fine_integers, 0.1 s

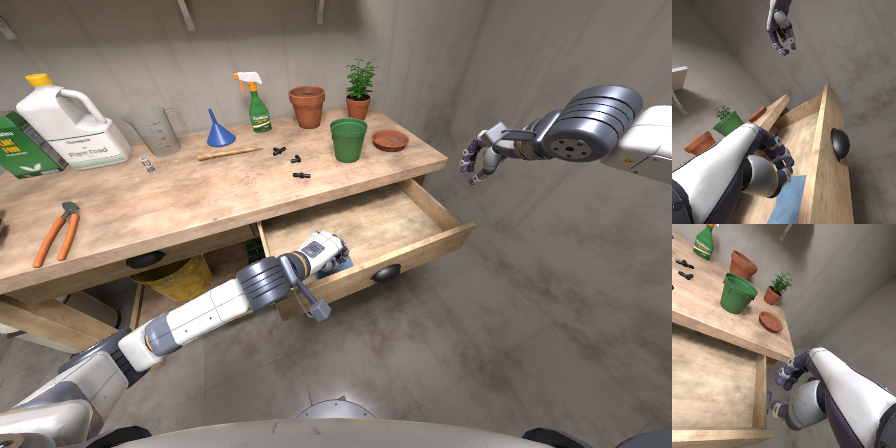R 568 -308 312, 21 1 -98, 98 4 21, 22, tips 15 28 124, 24 65 125, 6 65 125, -10 40 66, -22 40 59. L 446 -5 140, 35 -29 -89, -69 56 -45, 0, tips 16 -45 121, 23 -55 124, 6 -54 123, -10 -40 64, -21 -39 58. Base. Camera 130 0 607, 69 0 -73, 0 -100 0
56850,-30839,31221,20739,21497,2272,2178,1491,2828,12444,2361,6498,12534,613,6514,12533,-977,4020,6594,-2172,3955,5909,44611,-493,13959,-12417,25973,-6290,0,1583,-4492,12133,2331,-5454,12378,607,-5352,12283,-996,-4032,6418,-2142,-3882,5817,0,0,0

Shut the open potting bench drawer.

56830,-30845,31224,20755,21477,2311,2190,1479,2831,12458,2358,6448,12589,610,6543,12539,-979,4026,6549,-2140,3970,5864,42197,-5127,14224,-13063,25901,-5566,289,1483,-3592,12433,2331,-5754,12478,607,-5752,12483,-996,-4032,6618,-2142,-3882,5917,3,-6,4
